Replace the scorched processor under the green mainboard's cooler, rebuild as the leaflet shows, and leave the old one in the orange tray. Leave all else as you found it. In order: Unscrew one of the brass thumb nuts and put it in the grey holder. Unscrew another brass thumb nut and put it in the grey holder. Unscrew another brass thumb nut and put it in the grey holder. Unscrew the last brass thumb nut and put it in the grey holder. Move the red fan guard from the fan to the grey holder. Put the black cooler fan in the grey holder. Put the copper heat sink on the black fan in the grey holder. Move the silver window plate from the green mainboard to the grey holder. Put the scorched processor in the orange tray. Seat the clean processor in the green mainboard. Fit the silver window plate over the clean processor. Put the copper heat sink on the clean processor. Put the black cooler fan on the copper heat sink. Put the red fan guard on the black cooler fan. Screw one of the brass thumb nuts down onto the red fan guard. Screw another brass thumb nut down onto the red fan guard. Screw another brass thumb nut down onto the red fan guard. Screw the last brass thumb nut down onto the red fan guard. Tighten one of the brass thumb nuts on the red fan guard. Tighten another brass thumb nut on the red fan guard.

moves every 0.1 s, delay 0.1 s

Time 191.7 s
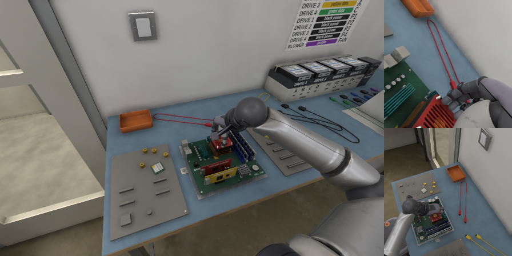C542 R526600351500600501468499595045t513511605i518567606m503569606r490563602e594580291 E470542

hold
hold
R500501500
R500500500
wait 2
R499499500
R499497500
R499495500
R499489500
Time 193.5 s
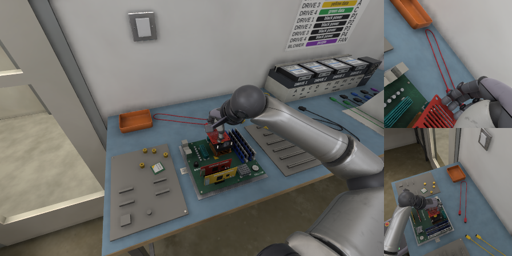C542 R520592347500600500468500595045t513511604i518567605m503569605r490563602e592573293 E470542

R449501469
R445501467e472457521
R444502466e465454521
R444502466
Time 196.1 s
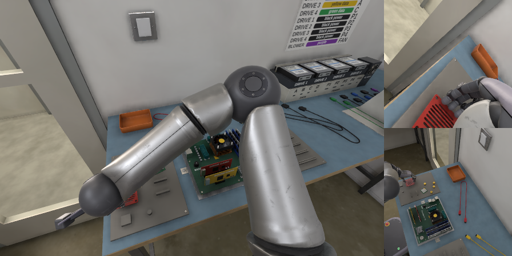C542 R455611308500600500468500595046t513511605i518569606m503571606r490569603e526534310 E470542

R500476499i500508499
R504467501m500503499
R510463505r500501500
R524471513
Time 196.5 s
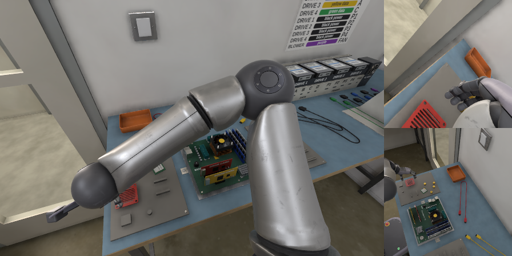C542 R455602308500600500468500595069t513499605i518580605m503580605r490580602e529531308 E470542

R537482521500500501500
R547492528499499502500
R552497531499499502500
R554498532500499502500e571534497
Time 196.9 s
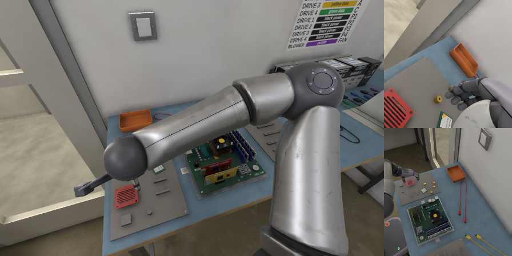C542 R468596316498600500467500594069t513498605i518580605m503580605r490580602e546532308 E470542

R555498531500499501500
R555498531500499501500
R555498532500499501500
R554498532500499502500
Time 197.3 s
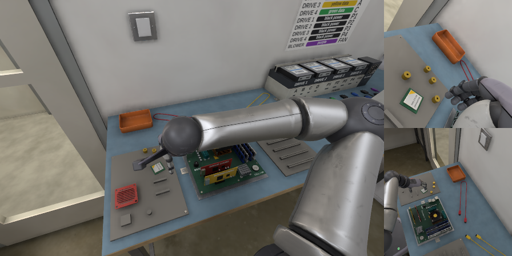C542 R488595328496600499466499594069t513498605i518580605m503580605r490580602e571545305 E470542

R554498532
R554498532500499501500
R554498532500499501500
R552498531500499501500
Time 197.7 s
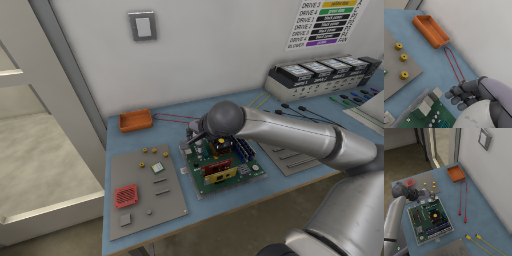C542 R507594340493600499464499593069t513498605i518580605m503580605r490580602e589565297 E470542

R548498528500499501500
R538501522
R527505516500500500500
R515513509500500500500
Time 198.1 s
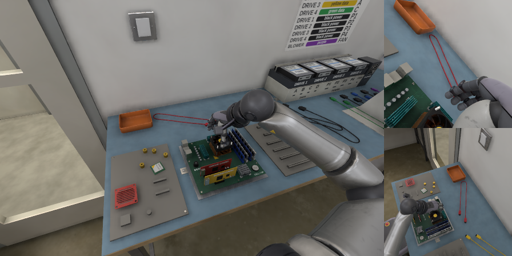C542 R524594349491600498463498593069t513498605i518580605m503580605r490580602e594580290 E470542

R507520504
R502522501
R500519500
R499512500
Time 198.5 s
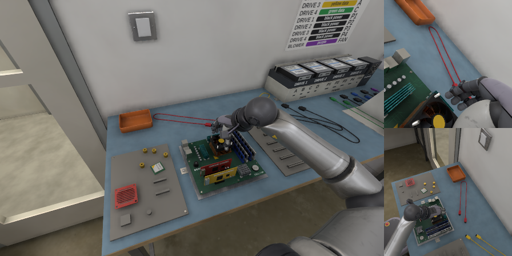C542 R527601351491600498463498593069t513498605i518580605m503580605r490580602e595585287 E470542

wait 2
R499500499
hold
Rt500502499i500495500m500495500r500495500
Rt500503499m500494500
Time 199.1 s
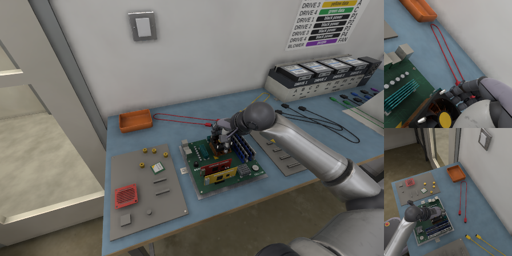C542 R527603351491600498463498593069t513498605i518580605m503580605r490580602e595586287 E470542

Rt500504500i500495500r500495500
Rt500506500i500495500m500495500r500495500
Rt500506500i500495500m500495500r500495500
Rt500501500i500499500m500495500r500495500
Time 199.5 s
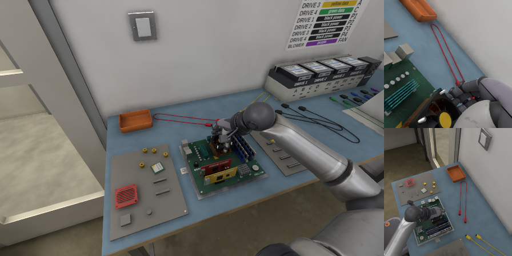C542 R527603351491600498463498593059t513503604i518574605m503574605r490574602e595586286 E470542

Rt500505500i500497500m500499500r500495500
Rt500514500i500493500m500498500r500499500
Rt501523499i500488500m500496500r500498500
Rt501524498i500487500m500494500r500497500
Ri500486499m500493499
hold
Rt500523497
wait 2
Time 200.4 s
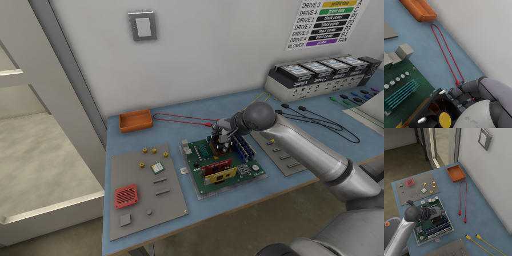C542 R527603351491600498463498593055t513505605i518572605m503572605r490572602e595586286 E470542

R499493500
R499486500
R499477500
R499472499
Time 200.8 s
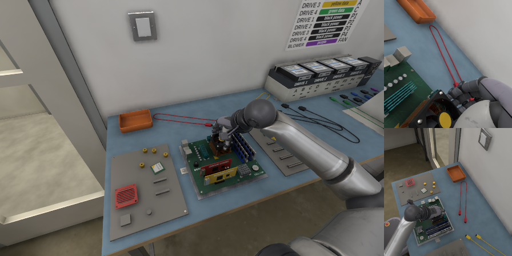C542 R527601351491600498463498593055t513505604i518572605m503572605r490572602e595585287 E470542

R498473499
R496479498
R490488497
R482494495
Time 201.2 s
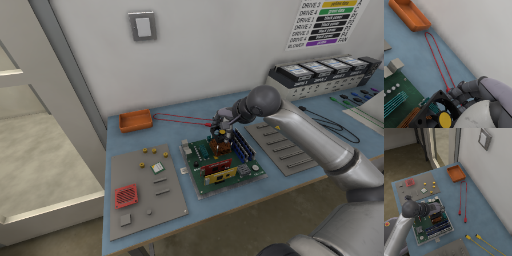C542 R526592351491600498463498593055t513505604i518572605m503572605r490572602e594581289 E470542

R469498492
R457500488
R447501485
R441502483
